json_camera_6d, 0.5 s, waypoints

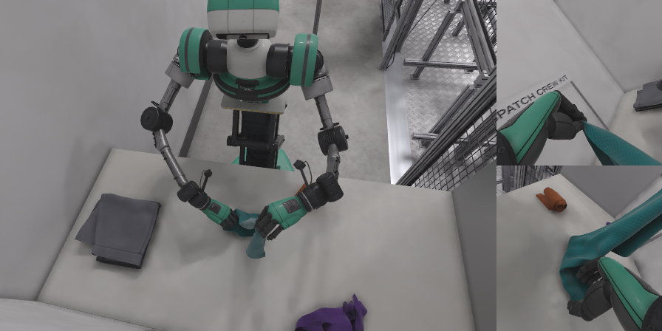R -92 209 1129, 10 49 87, 90 32 -29, 46, tips 15 17 124, 21 77 125, 4 78 125, -12 78 122, -27 80 109. L 34 172 786, -53 65 54, 71 0 70, 0, tips 15 -45 124, 22 -52 126, 4 -46 123, -13 -47 122, -28 -49 109. Base. Camera 1950, -8 -49 -87
{"right": {"position": [-0.092, 0.209, 1.129], "rotation": [0.420, -0.811, 0.406, 0.901, 0.322, -0.290], "gripper": 0.046, "thumb": [0.015, 0.017, 0.124], "index": [0.021, 0.077, 0.125], "middle": [0.004, 0.078, 0.125], "ring": [-0.012, 0.078, 0.122], "little": [-0.027, 0.080, 0.109]}, "left": {"position": [0.034, 0.172, 0.786], "rotation": [-0.451, -0.763, 0.462, 0.715, 0.002, 0.700], "gripper": 0.000, "thumb": [0.015, -0.045, 0.124], "index": [0.022, -0.052, 0.126], "middle": [0.004, -0.046, 0.123], "ring": [-0.013, -0.047, 0.122], "little": [-0.028, -0.049, 0.109]}, "base": [0.000, 0.000, 0.000]}

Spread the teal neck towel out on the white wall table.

{"right": {"position": [-0.091, 0.214, 1.136], "rotation": [0.422, -0.809, 0.409, 0.901, 0.323, -0.291], "gripper": 0.046, "thumb": [0.015, 0.017, 0.124], "index": [0.021, 0.078, 0.125], "middle": [0.004, 0.077, 0.125], "ring": [-0.012, 0.078, 0.122], "little": [-0.027, 0.080, 0.109]}, "left": {"position": [0.034, 0.172, 0.786], "rotation": [-0.450, -0.764, 0.463, 0.715, 0.003, 0.699], "gripper": 0.000, "thumb": [0.021, -0.082, 0.102], "index": [0.019, -0.027, 0.114], "middle": [0.005, -0.040, 0.120], "ring": [-0.013, -0.048, 0.122], "little": [-0.028, -0.050, 0.109]}, "base": [0.000, 0.000, 0.000]}
